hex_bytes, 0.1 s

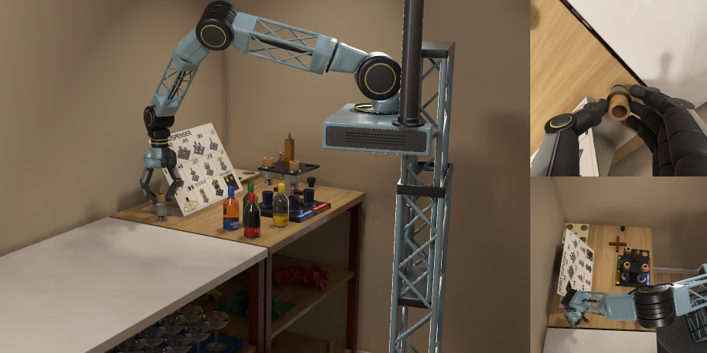R -359 735 2662, 0 100 0, -98 0 -21, 31, tips 0 -27 175, 30 26 178, 0 27 178, -30 26 178. Base. Camera 827, 0 24 97, 100 -1 0

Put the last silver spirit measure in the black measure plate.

7F77F37A980080081CE70800800800800800800800800800800800800800800800
